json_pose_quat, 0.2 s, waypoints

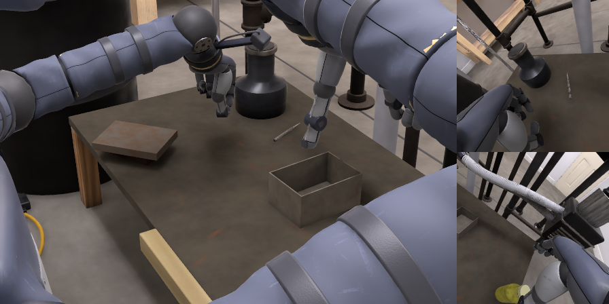R 493 52 308, 0 0 -100, 100 0 0, 96, tips 15 -12 123, 21 106 124, 4 106 125, -13 107 122, -28 104 102. L 605 566 70, 6 -5 -100, -62 -79 0, 9, tips 18 -30 106, 18 -64 108, 6 -43 74, -10 -40 66, -21 -39 60. Camera 46 -516 683, 40 77 -50, 88 -47 -2
{"right": {"position": [0.493, 0.052, 0.308], "rotation": [0.001, 0.707, 0.707, 0.000], "gripper": 0.096, "thumb": [0.015, -0.012, 0.123], "index": [0.021, 0.106, 0.124], "middle": [0.004, 0.106, 0.125], "ring": [-0.013, 0.107, 0.122], "little": [-0.028, 0.104, 0.102]}, "left": {"position": [0.605, 0.566, 0.070], "rotation": [0.014, 0.945, -0.325, 0.035], "gripper": 0.009, "thumb": [0.018, -0.030, 0.106], "index": [0.018, -0.064, 0.108], "middle": [0.006, -0.043, 0.074], "ring": [-0.010, -0.040, 0.066], "little": [-0.021, -0.039, 0.060]}}

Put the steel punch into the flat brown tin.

{"left": {"position": [0.630, 0.561, 0.052], "rotation": [0.012, 0.964, -0.259, 0.051], "gripper": 0.008, "thumb": [0.018, -0.030, 0.107], "index": [0.017, -0.064, 0.108], "ring": [-0.010, -0.040, 0.067], "little": [-0.021, -0.040, 0.060]}}
